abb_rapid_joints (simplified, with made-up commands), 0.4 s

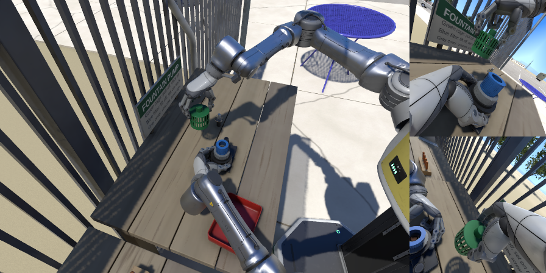R joints 73 74 -68 111 74 -55 37, 688 -284 168, -1 1 -100, 93 37 0, 64, tips 12 10 134, 26 91 135, 7 90 135, -12 47 60. L joints 55 15 -47 73 107 -51 14, 602 -184 33, -66 -63 -41, -69 72 0, 70, tips 12 -8 134, 25 -96 138, 7 -93 135, -11 -47 61. Torso joints 677. Camera 604 348 729, 7 -67 -74, -100 -9 -1
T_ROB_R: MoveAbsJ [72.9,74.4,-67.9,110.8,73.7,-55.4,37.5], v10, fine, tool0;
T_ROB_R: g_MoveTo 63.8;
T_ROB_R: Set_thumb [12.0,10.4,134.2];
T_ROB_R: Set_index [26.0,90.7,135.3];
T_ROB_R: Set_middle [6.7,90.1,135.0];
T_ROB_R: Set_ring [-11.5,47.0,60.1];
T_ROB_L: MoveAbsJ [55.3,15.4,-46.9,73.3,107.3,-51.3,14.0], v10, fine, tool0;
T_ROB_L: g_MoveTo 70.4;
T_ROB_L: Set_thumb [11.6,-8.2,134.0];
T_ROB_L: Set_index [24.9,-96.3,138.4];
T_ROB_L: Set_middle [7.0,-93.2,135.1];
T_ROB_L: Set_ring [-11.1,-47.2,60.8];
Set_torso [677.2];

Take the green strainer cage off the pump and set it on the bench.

T_ROB_R: MoveAbsJ [73.9,70.9,-70.3,94.7,75.6,-53.4,31.9], v300, fine, tool0;
T_ROB_R: g_MoveTo 48.8;
T_ROB_R: Set_thumb [14.9,49.2,126.0];
T_ROB_R: Set_index [23.9,71.2,132.7];
T_ROB_R: Set_middle [6.4,71.2,130.5];
T_ROB_R: Set_ring [-11.1,46.3,60.2];
T_ROB_L: MoveAbsJ [55.3,14.9,-46.7,72.1,107.7,-51.8,13.4], v20, fine, tool0;
T_ROB_L: g_MoveTo 55.6;
T_ROB_L: Set_thumb [14.6,-47.1,126.9];
T_ROB_L: Set_index [24.8,-89.9,139.6];
T_ROB_L: Set_middle [6.2,-73.4,131.6];
T_ROB_L: Set_ring [-10.8,-47.1,60.8];
Set_torso [675.0];
